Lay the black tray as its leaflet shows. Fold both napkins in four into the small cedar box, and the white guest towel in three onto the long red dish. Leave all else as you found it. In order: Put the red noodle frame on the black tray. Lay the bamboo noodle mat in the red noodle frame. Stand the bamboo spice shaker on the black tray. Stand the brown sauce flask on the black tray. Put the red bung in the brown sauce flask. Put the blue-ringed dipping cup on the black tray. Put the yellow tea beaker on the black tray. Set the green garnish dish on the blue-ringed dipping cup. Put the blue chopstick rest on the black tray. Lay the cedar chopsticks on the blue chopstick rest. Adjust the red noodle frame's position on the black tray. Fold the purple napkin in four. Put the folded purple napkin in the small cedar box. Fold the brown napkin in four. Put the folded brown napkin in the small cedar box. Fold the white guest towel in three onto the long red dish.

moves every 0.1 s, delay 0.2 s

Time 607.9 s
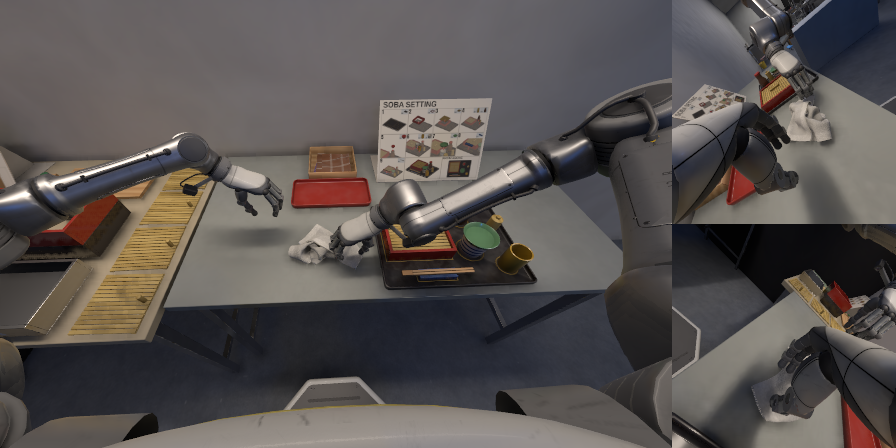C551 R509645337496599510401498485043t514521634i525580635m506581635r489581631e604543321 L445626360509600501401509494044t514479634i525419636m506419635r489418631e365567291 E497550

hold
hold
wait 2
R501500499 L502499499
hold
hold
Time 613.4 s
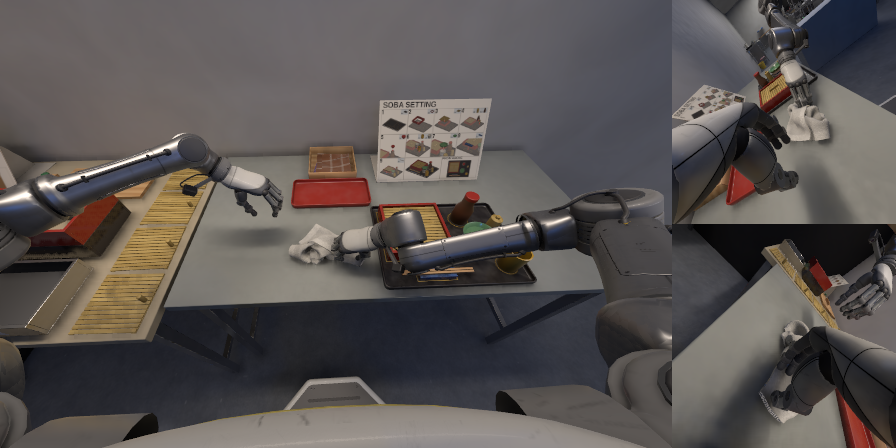C551 R508655341496597523401494510032t515527634i525575635m506576635r489577631e616577309 L445626360509600501401509494044t514479634i525419636m506419635r489418631e365568291 E497550

Rt502511500i500489500m500490500r500489500
R501503499t500504499i500497499m500499500r500494500
Rt501515495i499491497m500496498r500494500
Rt502524491i498486495m500492497r500495500
Rt502524490i498486495
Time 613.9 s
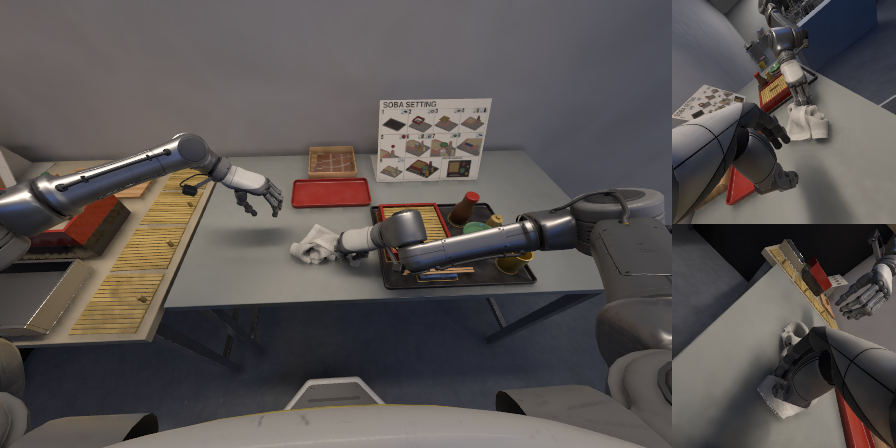C551 R508655340496597523401493510011t516538634i525564635m506565635r489564631e616577309 L445626360509600501401509494044t514479634i525419636m506419635r489418631e365567291 E497550

Rt502520491
Rt502520491i498487495m500494497r500498500
Rt502520491
Rt502521491i498486495m499493497
Rt502521491r500498500
Rt502521491
Rt502521491
Rt502520492i498487495m500493498
Rt501518493m500494498
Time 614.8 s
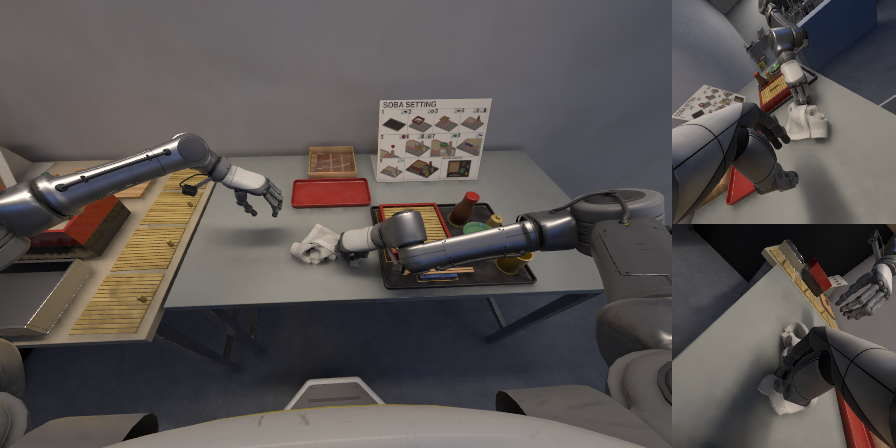C551 R508655340496597523401493510001t518544633i524560635m506561635r489558632e616577309 L445626360509600501401509494044t514479634i525419636m506419635r489418631e365567291 E497550

Rt501517494i499489496r500499499
Rt501516494r500498499
Rt501516494
Rt501515494m500494498
Rt501515494
Rt501515494
Rt501515494
R500499499500500500500t501515495
Rt501515495
R501499500500500499500t501515495
R501495499t501515494r500499500
R500489499t501515494i498489496r500498500
R499486500t501515494
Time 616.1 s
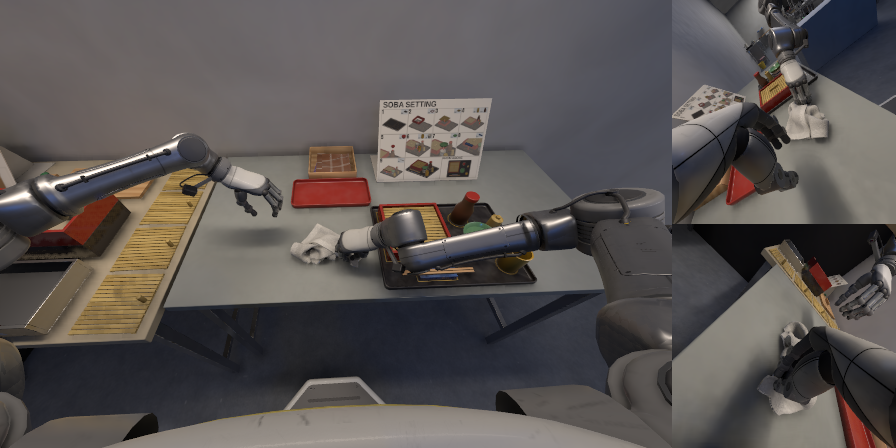C551 R508655340496597523401494510001t517543633i525560635m506561635r489556631e615577309 L445626360509600501401509494044t514479634i525419636m506419635r489418631e365567291 E497550

R499486500t501515494
R500486499t501515494
R500485499t501515494
R500488500t501515494
R500492500t501515494
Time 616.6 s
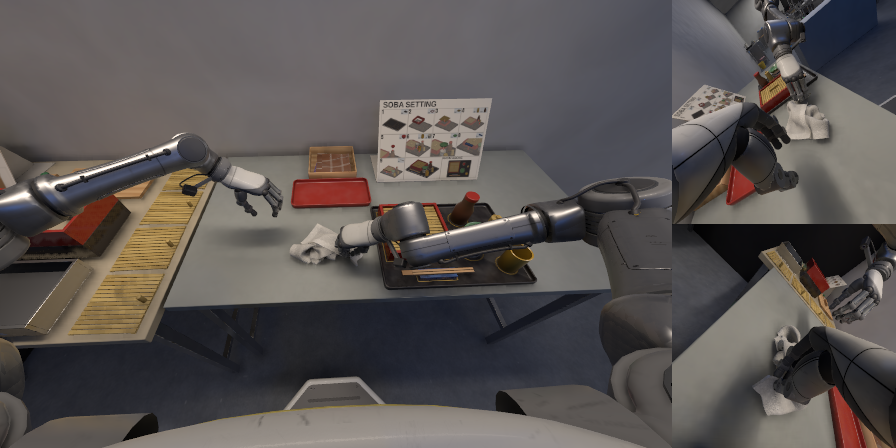C551 R508649340496597523401494510001t517543633i525560635m506560635r489554631e616572310 L445626360509600501401509494044t514479634i525419636m506419635r489418631e365567291 E497550

R500495499t501515494
Rt501515494
Rt501515494
Rt501515494
Rt501515494
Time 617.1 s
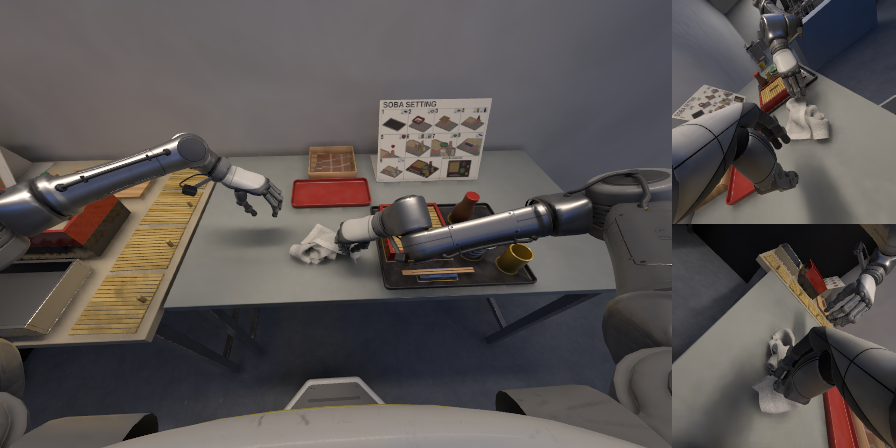C551 R508645341496597523401494510001t517543633i525560635m506560635r489554631e616569311 L445626360509600501401509494044t514479634i525419636m506419635r489418631e365567291 E497550

R499497500t501515494
R498493501t501515494
R496489502t501515494
R494485503t501515494
R493481504t501515494
R493479504t501515494
R492478505t501515494
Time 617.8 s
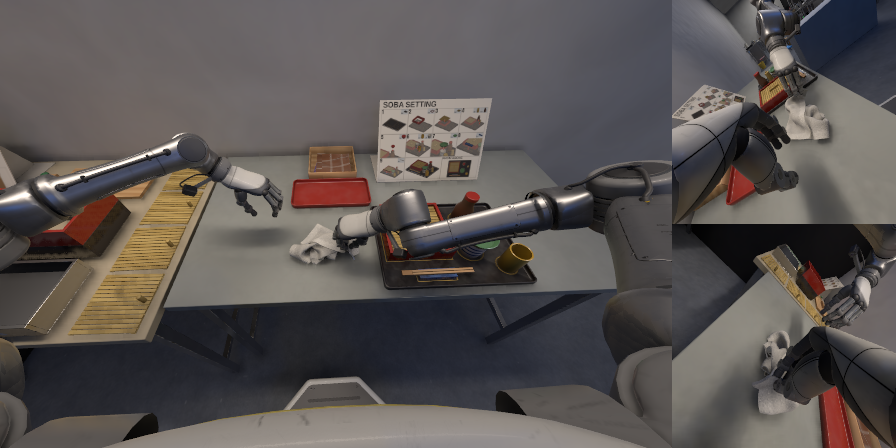C551 R506641342496597523401494510001t517543633i525560635m506560635r489554631e615566312 L445626360509600501401509494044t514479634i525419636m506419635r489418631e365567291 E497550

R492478505t501515494
R492479505t501515494
R493479505t501515494
R493478506t501515494
R493477507t501515494
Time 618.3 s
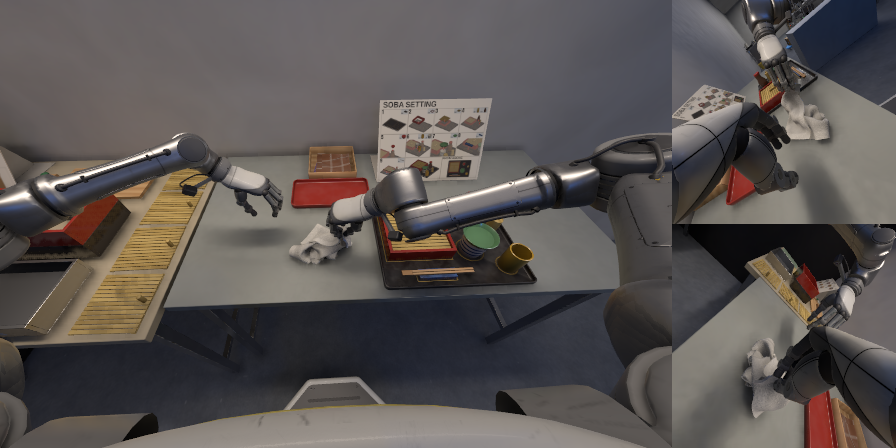C551 R502629345497597523401494510001t517543633i525560635m506560635r489554631e612557316 L445626360509600501401509494044t514479634i525419636m506419635r489418631e365567291 E497550

R493478507t501515494e490477506
R494479507t501515494
R494479507t501515494
R494479508t501515494
R494478509t501515494
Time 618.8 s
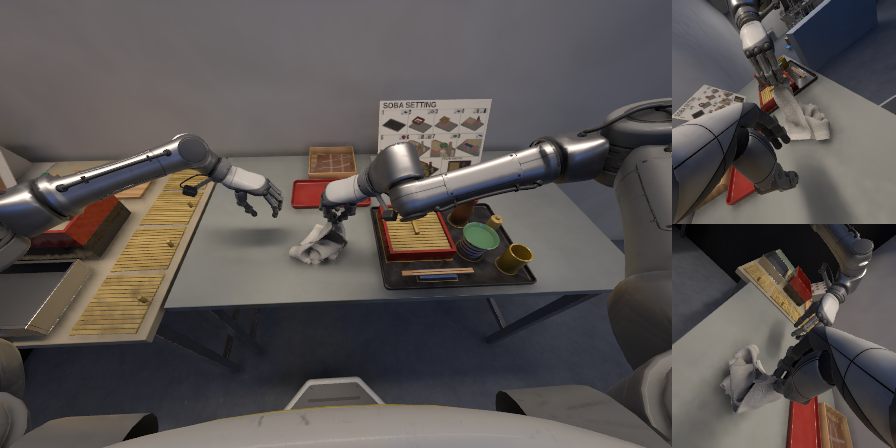C551 R498618349496597523401494510001t517543633i525560635m506560635r489554631e608546319 L445627360509600501401509494044t514479634i525419636m506419635r489418631e365568290 E497550

R495479509t501515494
R495479508t501515494
R494479508t501515494
R494478508t501515494
R495478509t501515494
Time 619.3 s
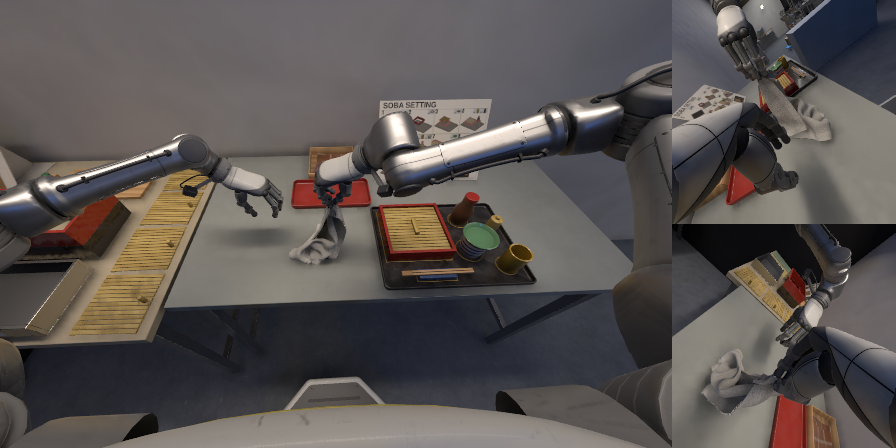C551 R495607355497597523401494510001t517543633i525560635m506560635r489554631e604535321 L445627360509600501401509494044t514479634i525419636m506419635r489418631e365568290 E497550

R495479508t501515494
R495479508t501515494
R494479509t501515494e489481500
R494479509t501515494e489482500
R495480508t501515494e491486500
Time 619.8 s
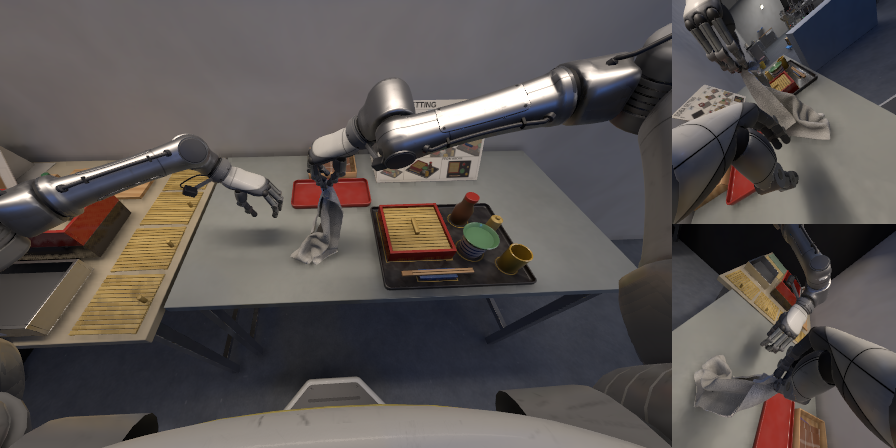C551 R491596360496597523401494510001t517543633i525560635m506560635r489554631e600525321 L445627360509600501401509494044t514479634i525419636m506419635r489418631e365568290 E497550

R496481507t501515494e492488500 L501498499
R497485505t501515494
R498488503t501515494
R499493502t501515494
Rt501515494
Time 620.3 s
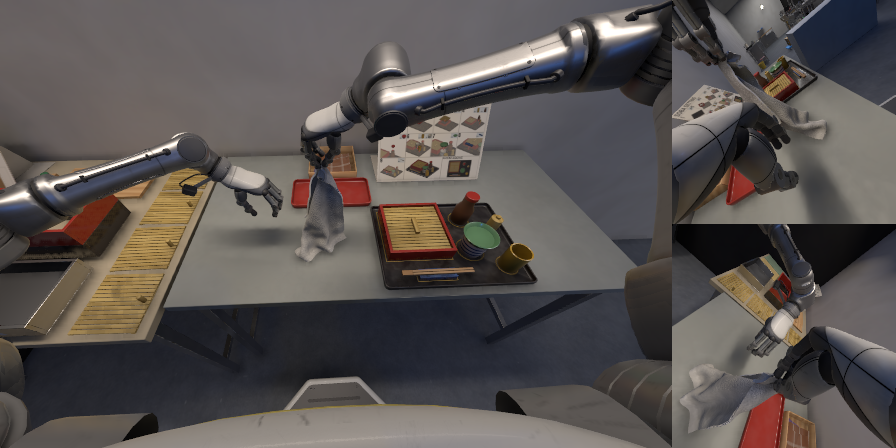C551 R488586365496597523401494510001t517543633i525560635m506560635r489554631e595517320 L445626360509600501401509494044t514479634i525419636m506419635r489418631e365567290 E497550

Rt501515494
R501499498t501515494
Rt501515494
Rt501515494
Rt501515494
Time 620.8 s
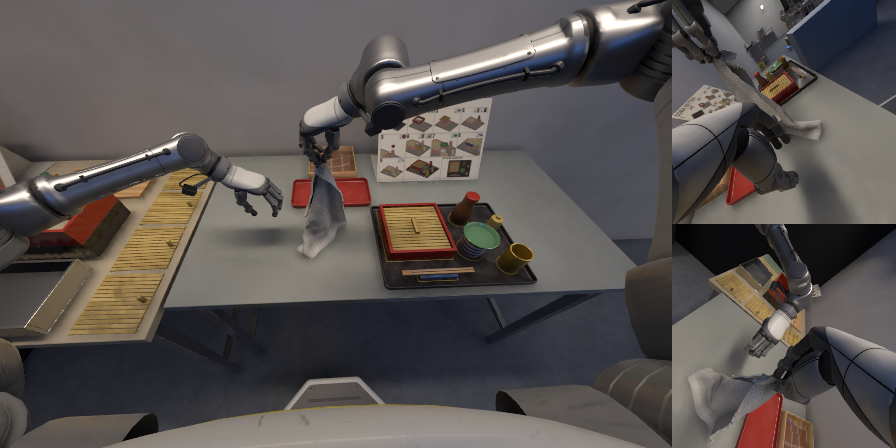C551 R488584366497597523401494510001t517543633i525560635m506560635r489554631e595516320 L445626360509600501401509494044t514479634i525419636m506419635r489418631e365567290 E497550

Rt501515494
Rt501515494
Rt501515494
Rt501515494
Rt501515494
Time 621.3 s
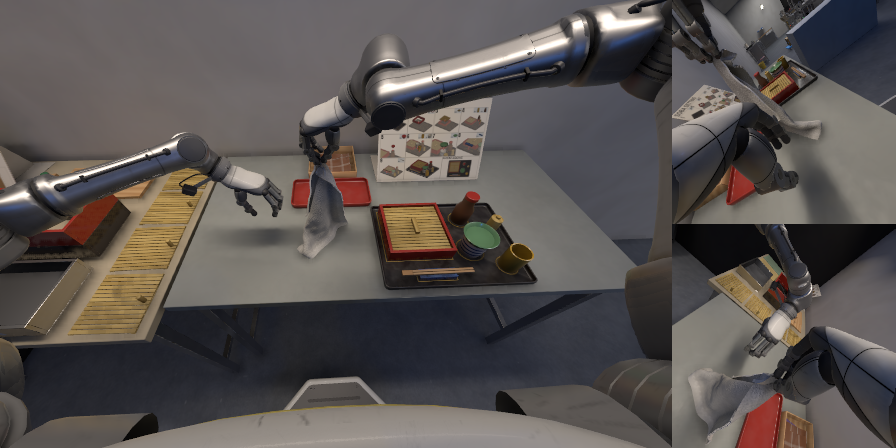C551 R488584365497597523401494510001t517543633i525560635m506560635r489554631e595516320 L445626360509600501401509494044t514479634i525419636m506419635r489418631e365567290 E497550

Rt501515494
Rt501515494
Rt501515494
Rt501515494
Rt501515494
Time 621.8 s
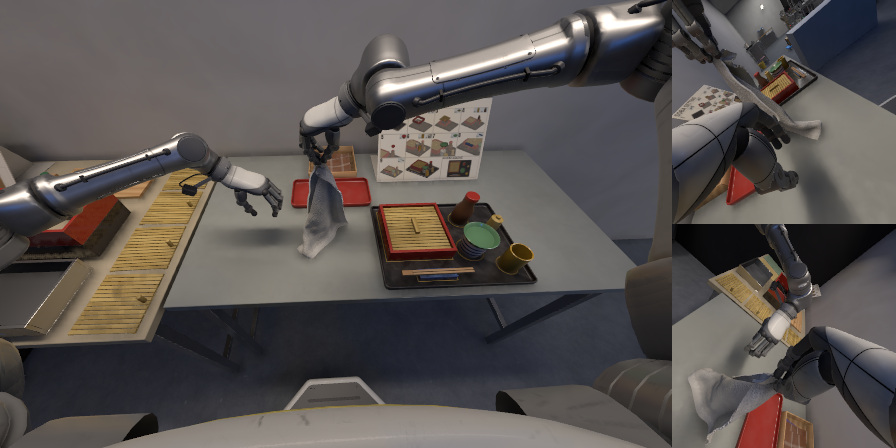C551 R488584365497597523401494510001t517543633i525560635m506560635r489554631e595516320 L445626360509600501401509494044t514479634i525419636m506419635r489418631e365567290 E497550

Rt501515494
Rt501515494
Rt501515494
Rt501515494
Rt501515494
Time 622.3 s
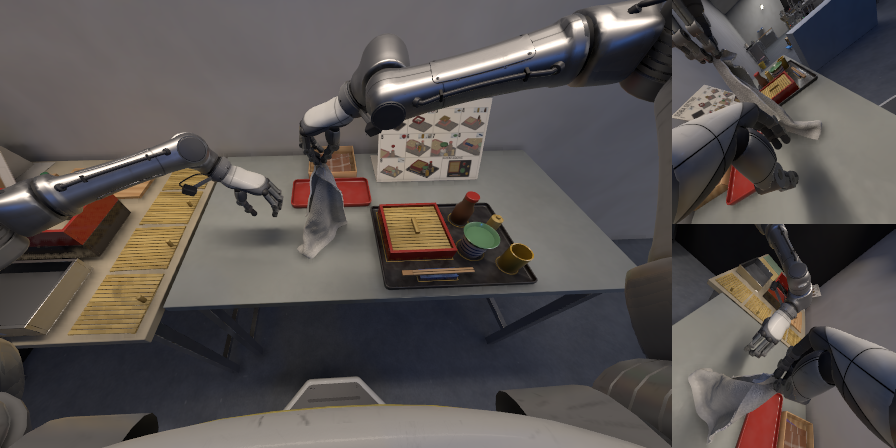C551 R488584365497597523401494510001t517543633i525560635m506560635r489554631e595516320 L445626360509600501401509494044t514479634i525419636m506419635r489418631e365567290 E497550

Rt501515494
Rt501515494
Rt501515494
Rt501515494
Rt501515494
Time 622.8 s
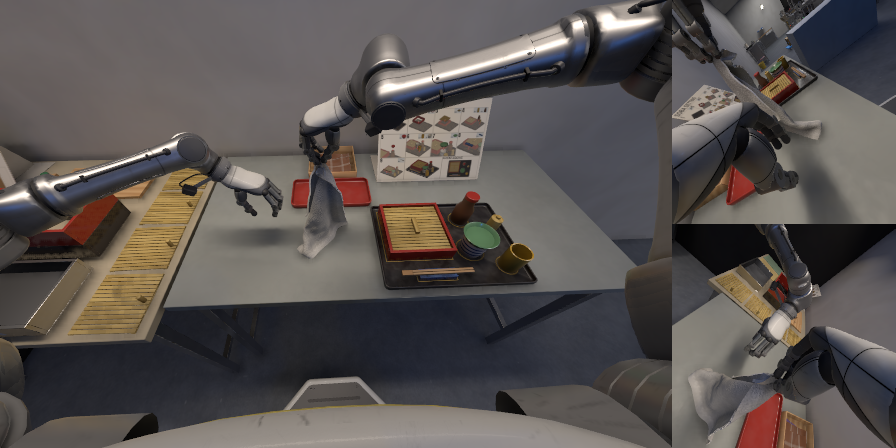C551 R488584365497597523401494510001t517543633i525560635m506560635r489554631e595516320 L445626360509600501401509494044t514479634i525419636m506419635r489418631e365567290 E497550

Rt501515494 Lt501496500i500504500m500502500r500502500
R500499499t501515494 L500498499501497500500t500498500i500502500m501500500r500504500
R499499500500501500500t501515494 L498497500503493500500t501494499i499504499m500501500r500504500
R498498500501502500500t501515494 L497496500504490500500t500498500i500502500m500502500r500501500
R497497500501502500500t501515494 L496496499505488500500t500499500m499500500r500501500
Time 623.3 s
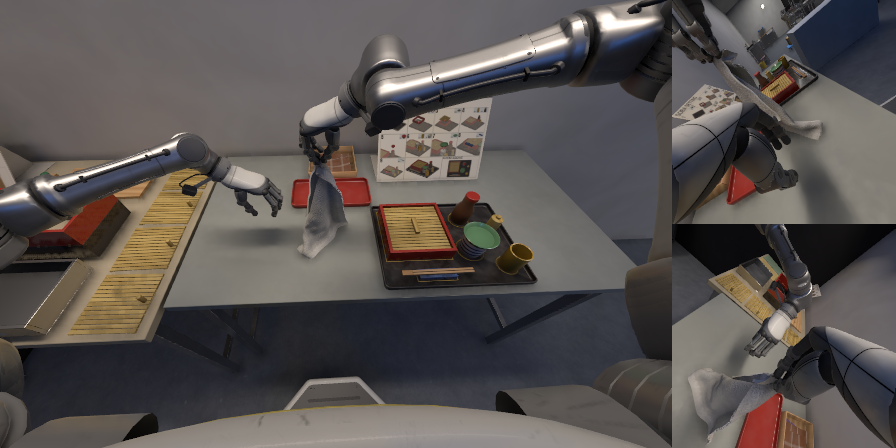C551 R488584366497597523401494510001t517543633i525560635m506560635r489554631e594516320 L445626360509600502401509492040t514477634i525421636m506420635r489420631e364567290 E497550

R497497501500502500500t501515494 L496496500506486501500t500495499i500504499m500501499
R497498501500502500500t501515494 L496495500506485501500t500501500i500501500m500502500
R497498501500502500500t501515494 L496494500507485500500t500498500i500501500m500501500
R497498502500503501500t501515494 L497495500507484500500t499503501i500498501m500501501
R497497502t501515494 L497495500507484500500i500499500m500501500
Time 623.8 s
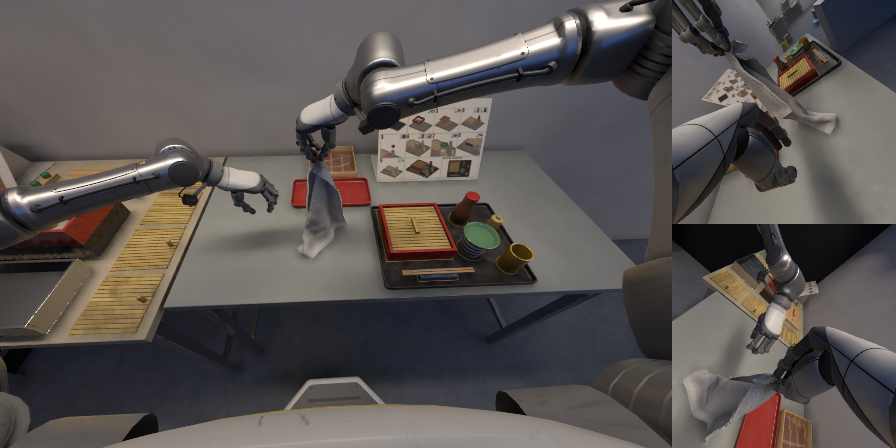C551 R486583367498597523401494514001t517543633i525560635m506560635r489554631e593516321 L442624361506599512405509470033t515473633i525425635m506422635r489423631e359565283 E497550

R497498501501502500500t501515494 L497495500507485500500m500501500
R497498501501503500500t501515494 L497495501507485501500
R497498501500503500500t501515494 L497496501507484501500
R497497501500502500500t501515494 L497496501507484500500
R497497501500502500500t501515494 L497495501507484500500
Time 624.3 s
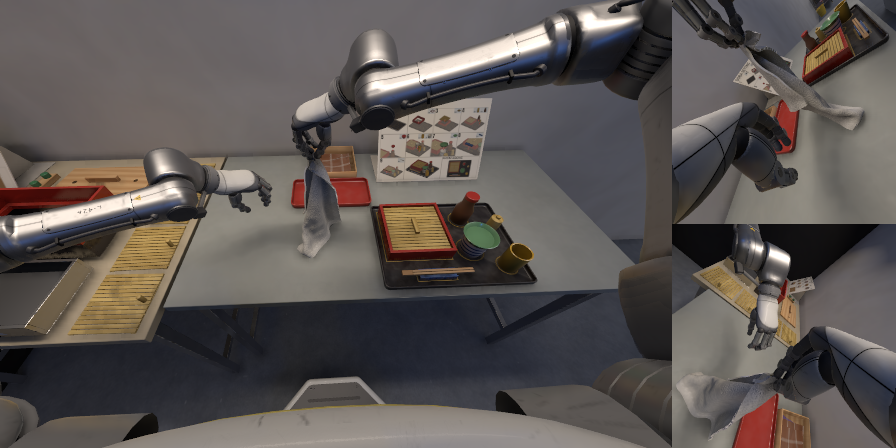C551 R484582368498597524402494519001t517543633i525560635m506560635r489554631e591516322 L440621363500597525418514445036t514475634i525424635m506423635r489423631e356571276 E497550

R497497501500502500500t501515494 L497495501507484501500
R497498502500502500500t501515494 L497496501506484501500
R497498502501503500500t501515494 L498496501506484501500
R497498501t501515494 L498496501506485500500
R497497501500502500500t501515494 L499497500503487495500e508517499
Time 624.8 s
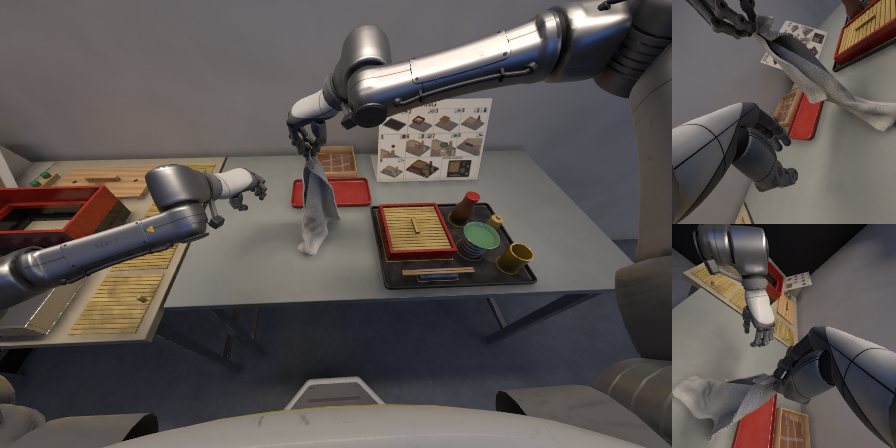C551 R482581370500597523403494523001t517543633i525560635m506560635r489554631e588516323 L437619364491593535438522425036t514475634i525424635m506423635r489423631e358584272 E497550

R497497501500503501500t501515494 L500497500500490489500
R497497501t501515494 L501497499499491487500
R497498501500502500500t501515494 L502497499499492486500
R497497501500503500500t501515494 L503497499499492485500
R497498501t501515494 L502498499499492485500
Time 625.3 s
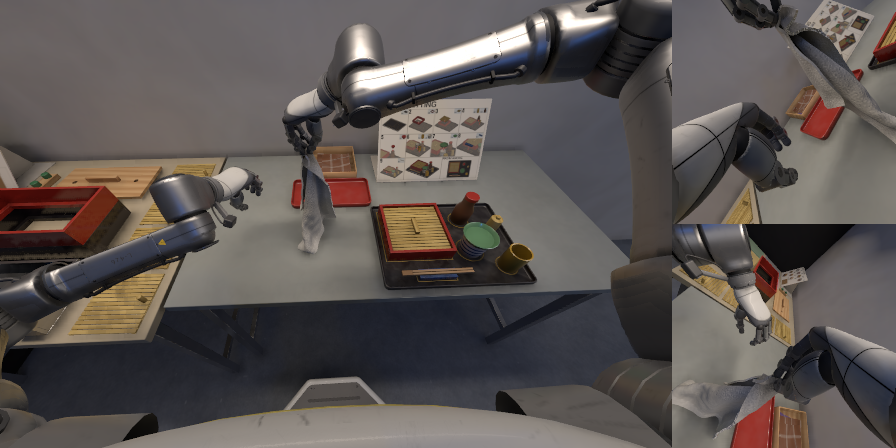C551 R479581371500597524404494527000t517543633i525560635m506560635r489554631e586516324 L437617365495593536460532414036t514475634i525424635m506423635r489423631e361594269 E497550

R497498501501502500500t501515494 L503497499499492486500
R497497501500503500500t501515494 L503497498499492486500
R497497501500503500500t501515494 L503498498499492485500
R497497501t501515494 L503498498499492485500
R497497502501502500500t501515494 L503498498499492486500
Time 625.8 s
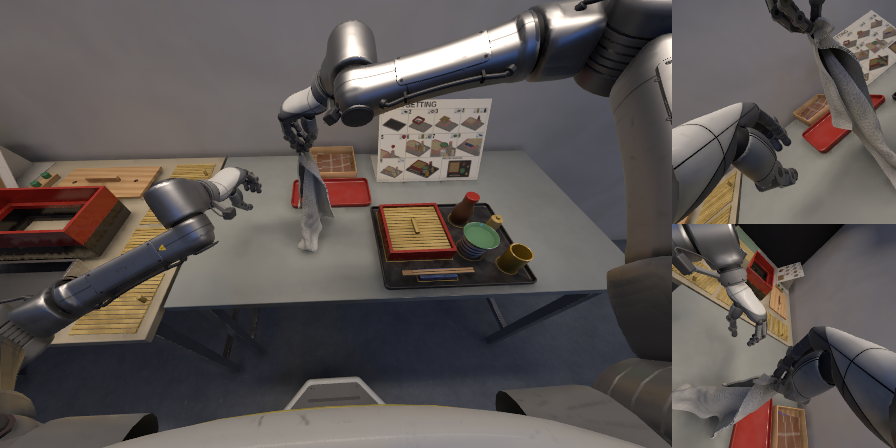C551 R477580372502597523405494532000t517543633i525560635m506560635r489554631e583516325 L439616364516592535484538409036t514475634i525424635m506423635r489423631e364602264 E497550

R497497502500503500500t501515494 L503498499499492486500
R497498501500503500500t501515494 L503498499498492485500
R497498501t501515494 L503497498498492485500e511517493
R497497501500502500500t501515494 L503498498499491486500
R497497501500503500500t501515494 L503498498499491486500
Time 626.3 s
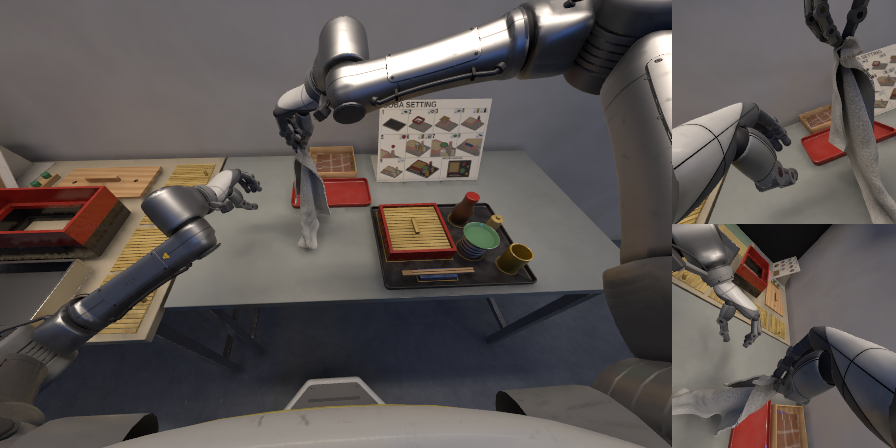C551 R475579374503597523407494536000t517544633i525560635m506560635r489554631e580516326 L440615364537586536509536407036t514475634i525424635m506423635r489423631e369612259 E497550

R498497502t501515494 L503498498499492485500
R498498502501502501500t501515494 L504499498499492485500
R497498501500503501500t501515494 L504499498499492486500
R497498501500503500500t501515494 L504499498499492486500
R496497501t501515494 L504498498499492485500e520517493
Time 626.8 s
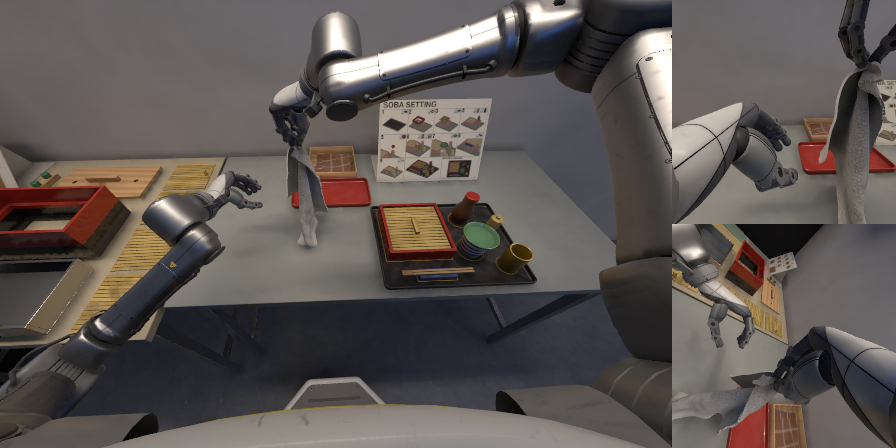C551 R473578376504597523409494540000t517544633i525560635m506560635r489554631e578516327 L442614364553574541533527409036t514475634i525424635m506423635r489423631e378623254 E497550

R497497501501502500500t501515494 L503498498499492485500
R497497501500503500500t501515494e493496500 L504498498499492485500
R497498501500502500500t501515494e492498501 L504499497499492486500
R497498501500502500500t501515494m500495498e494500501 L504499498499492487500
R498497501t501515494 L504499498499494489500
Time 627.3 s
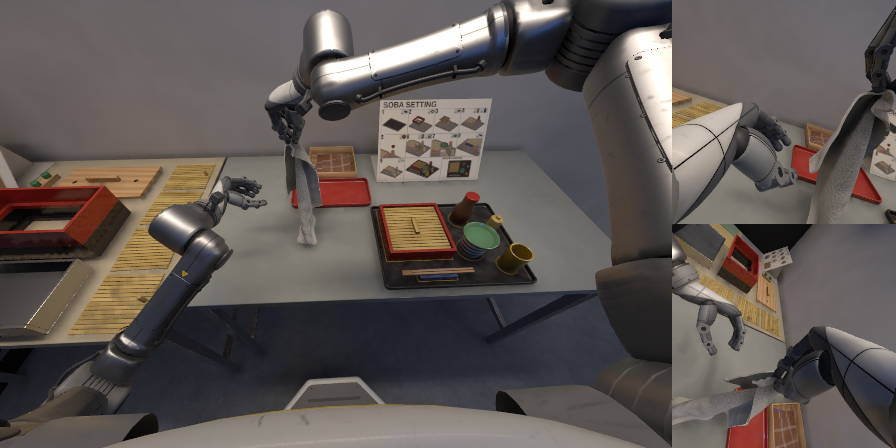C551 R470577377505597523411494544000t518544633i525560635m506560635r489554631e574515327 L444613364566558549552513415036t514475634i525424635m506423635r489423631e389633249 E497550

R499497501501502500500t501515494 L503499498499495491500
Rt501515494 L502499498499496494500
Rt501515494 L502499499
Rt501515494i498489496
Rt501515494
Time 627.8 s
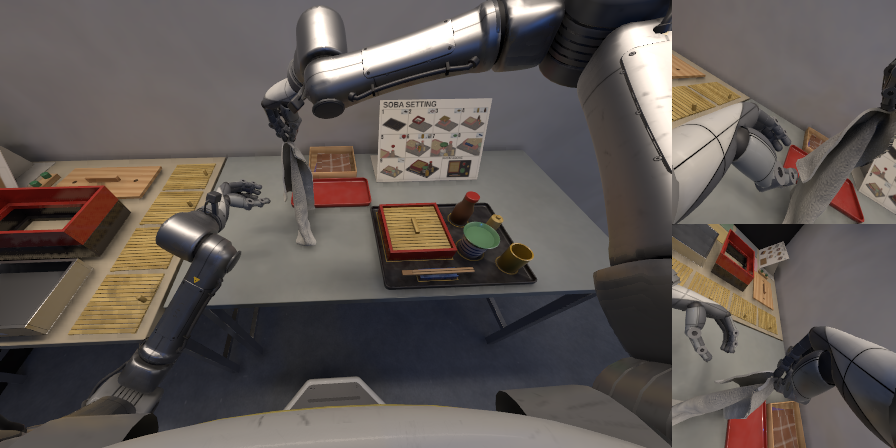C551 R469577378506597523412494547000t518544633i525560635m506555633r489554631e572514327 L445612363570546555562500422036t514475634i525424635m506423635r489423631e400639246 E497550

Rt501515494
Rt501515494
Rt501515494
Rt501515494
Rt501515494
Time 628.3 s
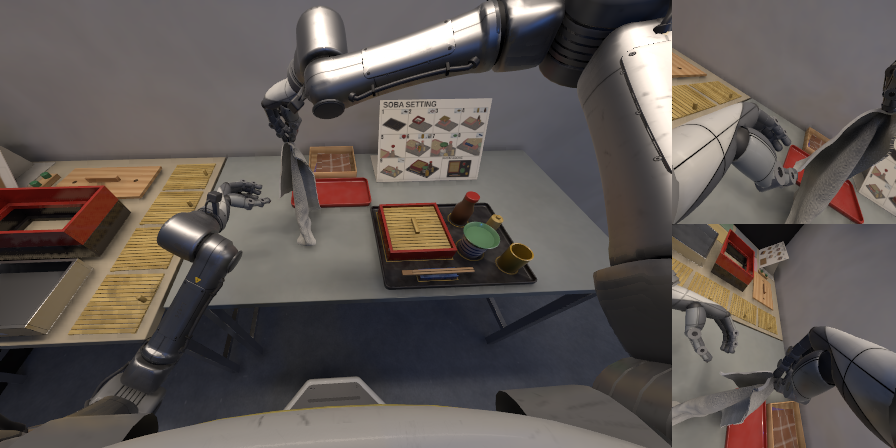C551 R469577378506597523412494547000t518544633i525560635m506555633r489554631e572514327 L445612363570546556562500422036t514475634i525424635m506423635r489423631e400639246 E497550

Rt501515494
Rt501515494
Rt501515494
Rt501515494
Rt501515494
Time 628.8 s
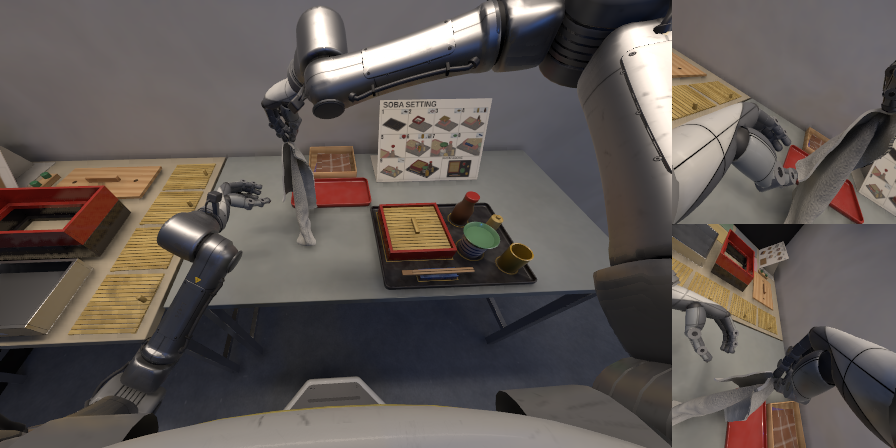C551 R469577378506597523412494547000t518544633i525560635m506555633r489554631e572514327 L445612363570546556562500422036t514475634i525424635m506423635r489423631e400639246 E497550

Rt501515494
Rt501515494
Rt501515494
Rt501515494
Rt501515494
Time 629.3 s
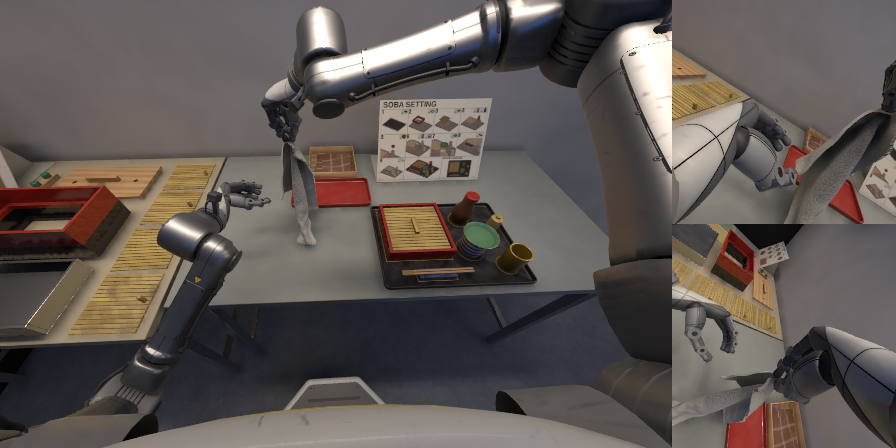C551 R469577378506597523412494547000t518544633i525560635m506555633r489554631e572514327 L445612363570546556562500422036t514475634i525424635m506423635r489423631e400639246 E497550

Rt501515494
Rt501515494
Rt501515494
Rt501515494
Rt501515494
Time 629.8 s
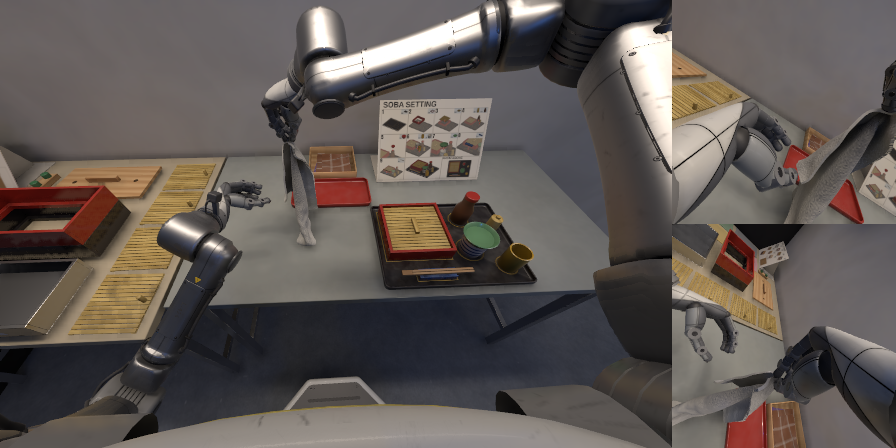C551 R469577378506597523412494547000t518544633i525560635m506555633r489554631e572514327 L445612363570546556562500422036t514475634i525424635m506423635r489423631e400639246 E497550

Rt501515494
Rt501515494
Rt501515494
Rt501515494
Rt501515494
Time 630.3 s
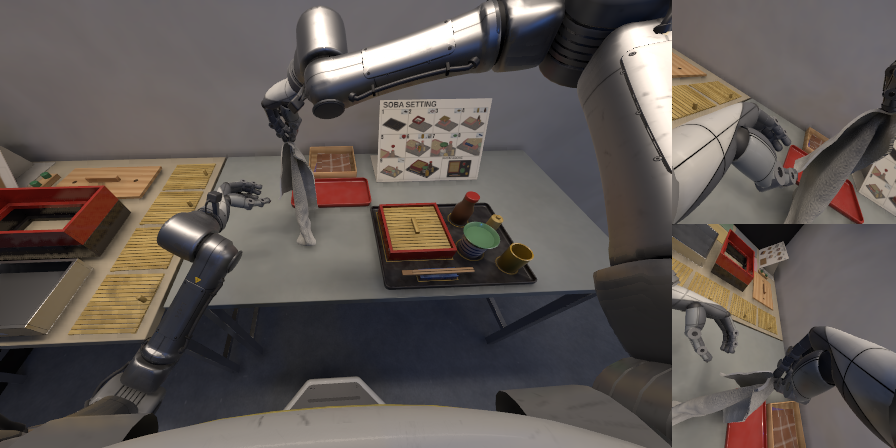C551 R469577378506597523412494547000t518544633i525560635m506555633r489554631e572514327 L445612363570546556562500422036t514475634i525424635m506423635r489423631e400639246 E497550

Rt501515494
Rt501515494
Rt501515494
Rt501515494
Rt501515494
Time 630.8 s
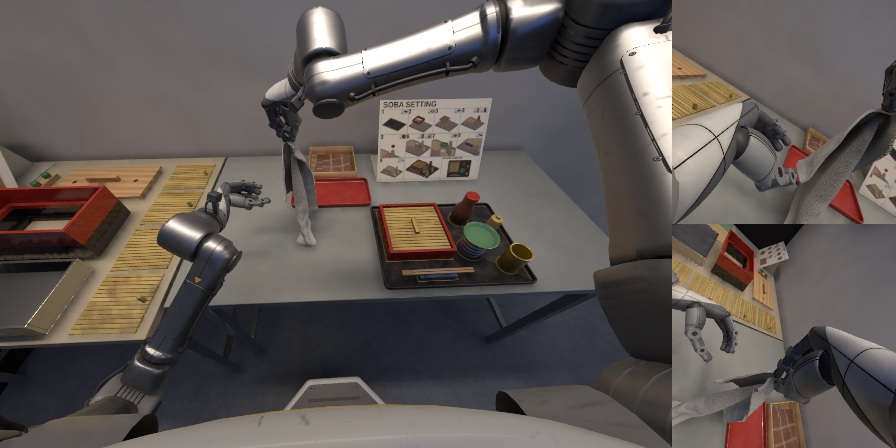C551 R469577378506597523412494547000t518544633i525560635m506555633r489554631e572514327 L445612363570546556562500422036t514475634i525424635m506423635r489423631e400639246 E497550

Rt501515494
Rt501515494
Rt501515494
Rt501515494
Rt501515494
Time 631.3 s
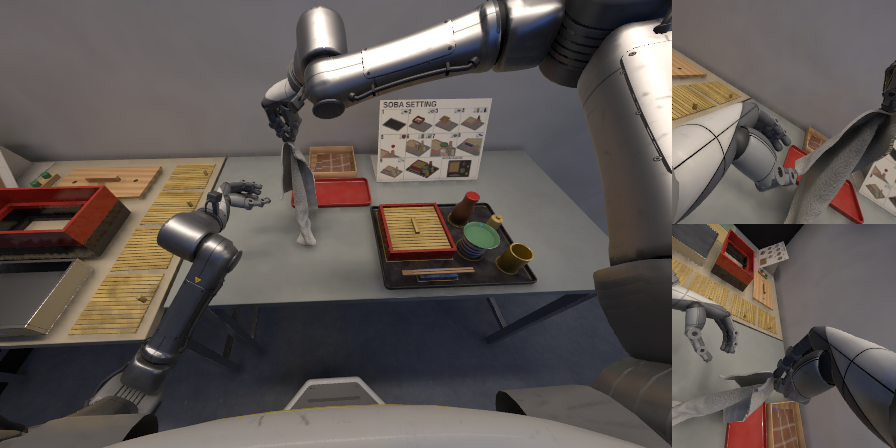C551 R469577378506597523412494547000t518544633i525560635m506555633r489554631e572514327 L445612363570546556562500422036t514475634i525424635m506423635r489423631e400639246 E497550

Rt501515494 L502499499501499499500
Rt501515494 L504500499501497499500
Rt501515494 L506501499500495500500
Rt501515494 L507501499501494500500
Rt501515494 L508502500501493499500
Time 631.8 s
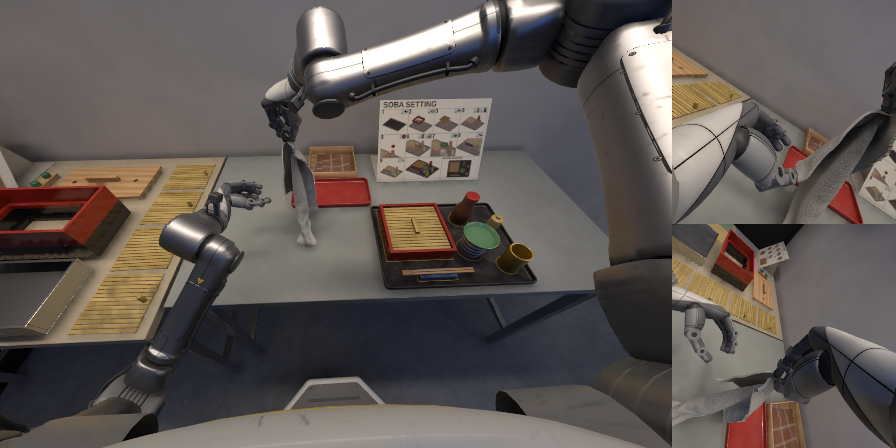C551 R469577378506597523412494547000t518544633i525560635m506555633r489554631e572514327 L446612363569544557564500423036t514475634i525424635m506423635r489423631e402640246 E497550

Rt501515494 L508502500501493499500
Rt501515494 L508502499501492499500
R500499499t501515494 L508502499501492499500e525506499
Rt501515494 L509502500501492499500e520504501
Rt501515494 L508502501501492500500e517503502
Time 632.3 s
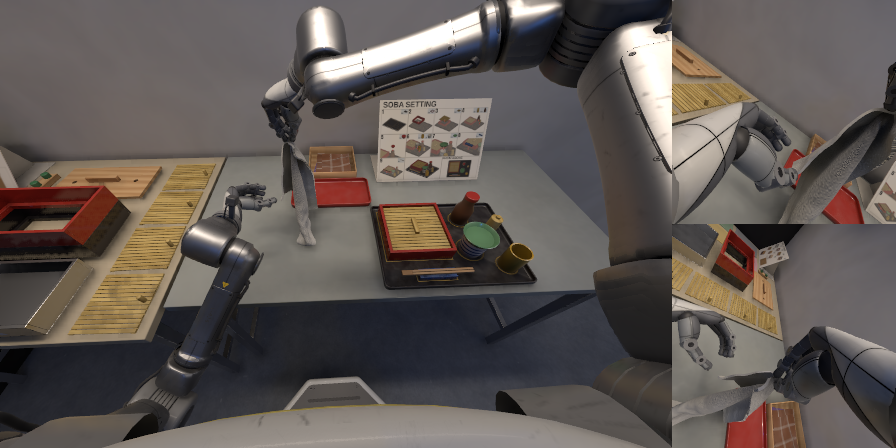C551 R469577378506597523412494547000t518544633i525560635m506555633r489554631e572514327 L449614364561543566573500432036t514475634i525424635m506423635r489423631e416645245 E497550

Rt501515494 L508502501501492499500e515502503
Rt501515494 L508503503501492499500e514501504
Rt501515494 L508503505502493499500e513501505
Rt501515494 L507504507502493499500e511500507
Rt501515494 L507505510501492499500e506498512
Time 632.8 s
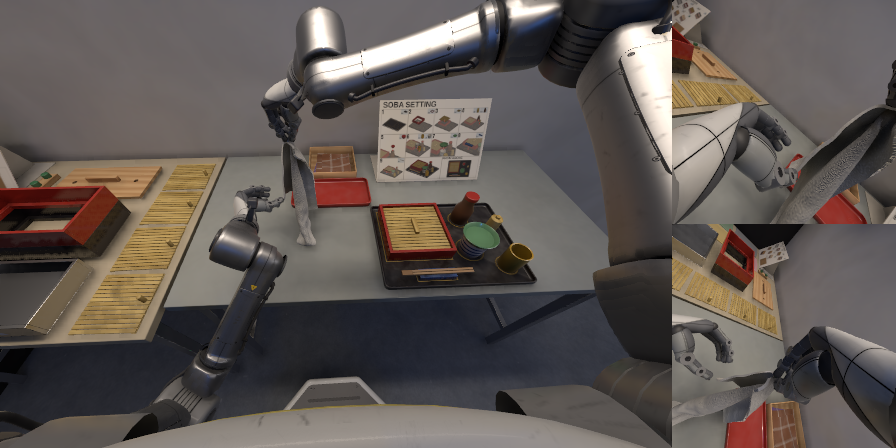C551 R469577378506597523412494547000t518544633i525560635m506555633r489554631e572514327 L453615366551541576583500444036t514475634i525424635m506423635r489423631e425647246 E497550

Rt501515494 L506506512501492500500e502497515
Rt501515494 L505505512501493500500e502497514
Rt501515494 L504505510501494499500e503497513
Rt501515494 L503503508501495499500e500497511
Rt501515494 L503502505501497500500e498497509
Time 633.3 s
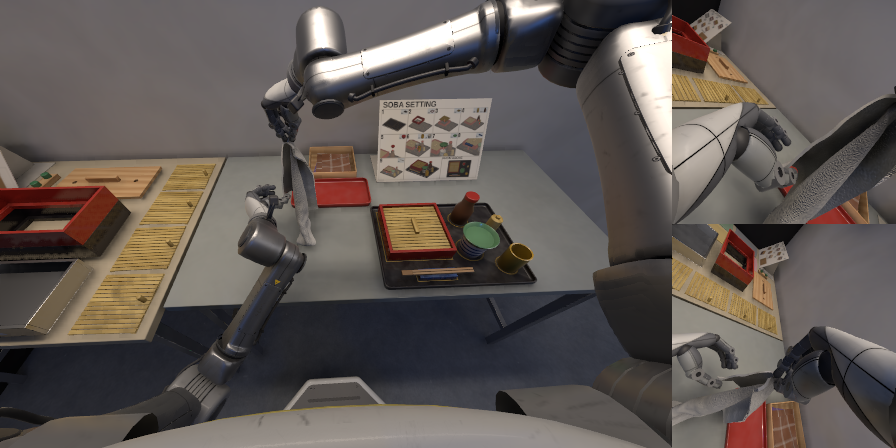C551 R469577378506597523412494547000t518544633i525560635m506555633r489554631e572514327 L456618372540538583590500456036t514475634i525424635m506423635r489423631e428646251 E497550

Rt501515494 Le498498506
Rt501515494
Rt501515494
Rt501515494
Rt501515494
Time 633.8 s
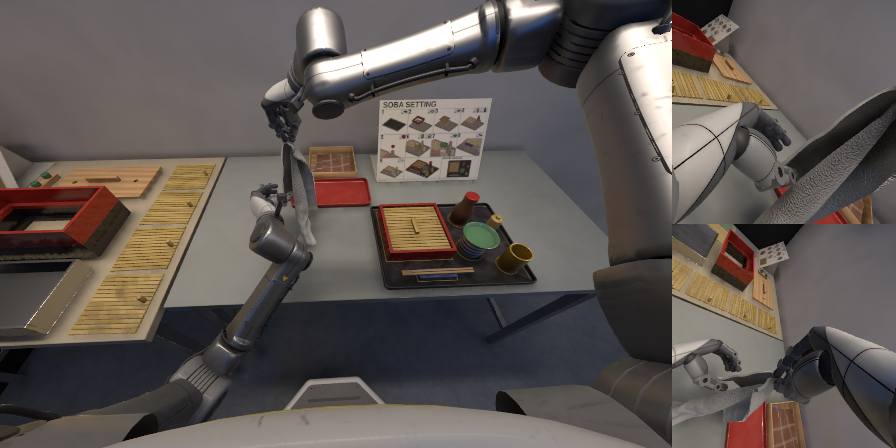C551 R469577378506597523412494547000t518544633i525560635m506555633r489554631e572514327 L456620375536537586592500461036t514475634i525424635m506423635r489423631e428645254 E497550

Rt501515494
Rt501515494 L499499500
Rt501515494
Rt501515494
Rt501515494
Rt501515494
Rt501515494 Lt500499500
Rt501515494 Lt501495500i500504500m500503500r500503500
Rt501515494 Lt501494500i500505500m500504500r500505500
Rt501515494 Lt501495500i500505500m500504500
Rt501515494 Lt501495500i500505500m500504500r500505500
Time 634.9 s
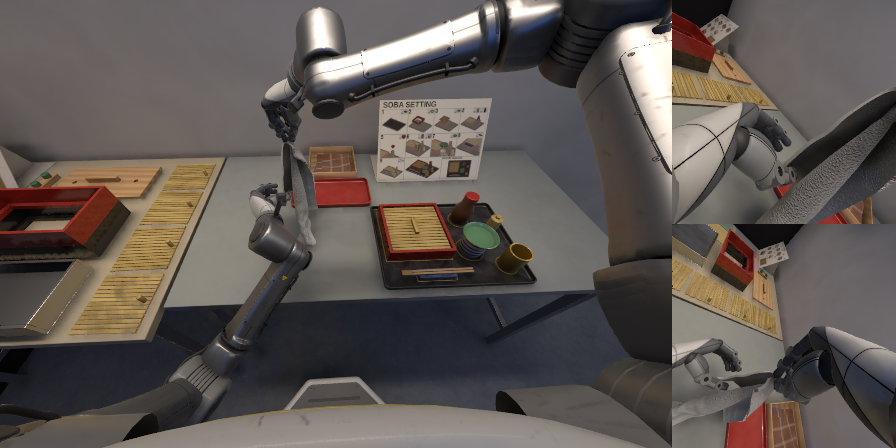C551 R469577378506597523412494547000t518544633i525560635m506555633r489554631e572514327 L456620375536537586592500461031t515472634i525426635m506425635r489425631e428645254 E497550

Rt501515494 Lt501496500i500505500m500504500r500505500
Rt501515494 Lt501496500i500505500m500504500r500505500
Rt501515494 Lt501496500i500505500m500504500r500505500
Rt501515494 Lt501496500i500505500m500504500r500505500
Rt501515494 Lt501496500i500505500m500504500r500505500
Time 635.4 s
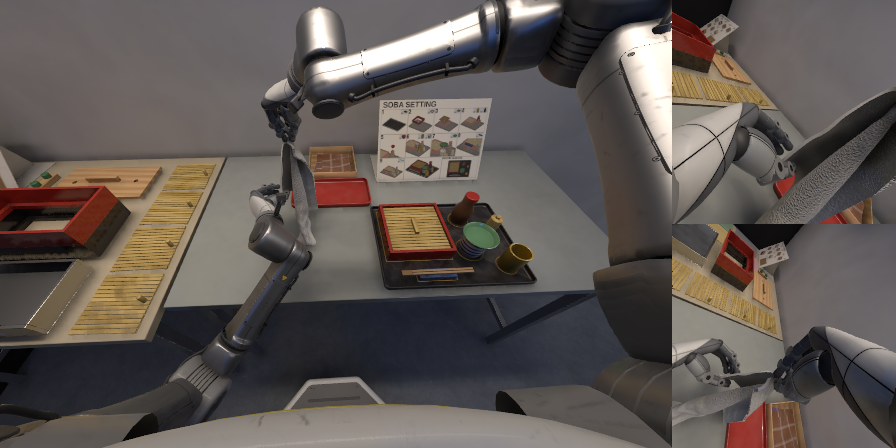C551 R469577378506597523412494547000t518544633i525560635m506555633r489554631e572514327 L456620375536537586592500461016t516465634i525434636m506431635r489433631e428645254 E497550

Rt501515494 Lt501496500i500506500m500504500r500505500
Rt501515494 Lt501496500i500506500m500504500r500505500
Rt501515494 Lt501496500i500506500m500504500r500505500
Rt501515494 Lt501496500i500506499m500505500r500505500
Rt501515494 Lt501495500i499507498m500505500r500505500
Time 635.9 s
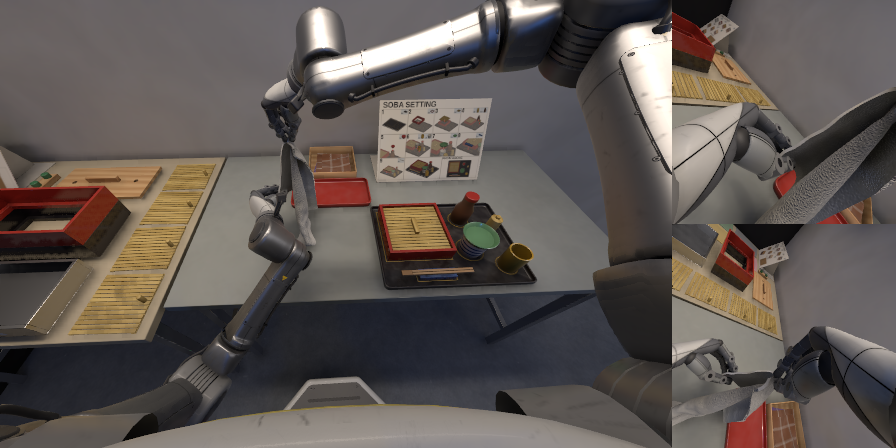C551 R469577378506597523412494547000t518544633i525560635m506555633r489554631e572514327 L456620375536537586592500461003t517459635i525442636m506438635r489441631e428645254 E497550

Rt501515494 Lm500505500r500505500
Rt501515494 Lt501497499i499503499m500506499r500504500
Rt501515494 Lm500507499
Rt501515494 Lm500507499
Rt501515494 Lt502489497i498505498m500502498
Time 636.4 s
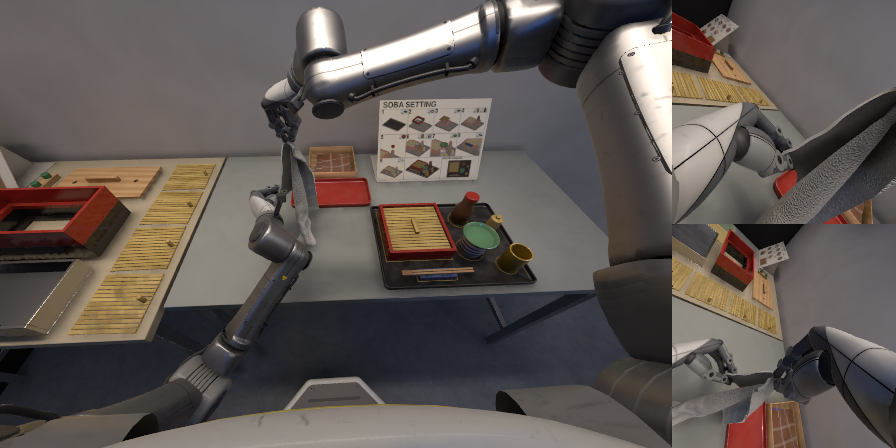C551 R469577378506597523412494547000t518544633i525560635m506555633r489554631e572514327 L456620375536537586592500461001t517460636i526444636m506443636r489448631e428645254 E497550

Rt501515494 Lt502481495i498509497m500503497
Rt501515494 Lt503475491i497512495m500505496
Rt501515494 Lt503476491i497513495
Rt501515494 Lt503476491
Rt501515494 Lt503477491
